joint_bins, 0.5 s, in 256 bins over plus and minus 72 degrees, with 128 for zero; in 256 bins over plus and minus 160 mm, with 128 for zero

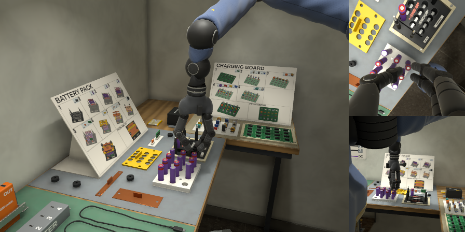R joints 113 40 -122 123 -66 5 -40, 637 -203 903, 1 1 -100, -88 -48 -1, 18, tips 0 -21 177, 15 20 178, -15 20 178. Torso joints 664. Base. Camera 459 615 1320, 27 -90 -35, -96 -30 1

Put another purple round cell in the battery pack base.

124 128 127 127 130 124 127 30 128 128 128 128 128 128 128 128 128 128 128 128 128
